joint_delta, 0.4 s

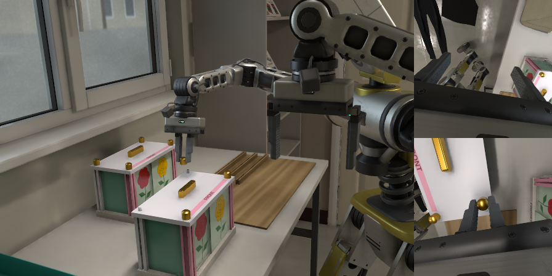R joints 111 59 -108 97 -75 74 -18, 484 -266 240, 14 21 -97, 81 -58 0, 20. L joints 134 59 -102 99 -63 112 -92, 380 301 413, 0 0 -100, 71 -71 0, 110. Torso joints 398. Base. Camera 686 859 626, -23 -93 -28, -97 25 -4

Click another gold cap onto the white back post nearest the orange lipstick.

R470313530344522493544480 L500500500499501501500500 B500500500
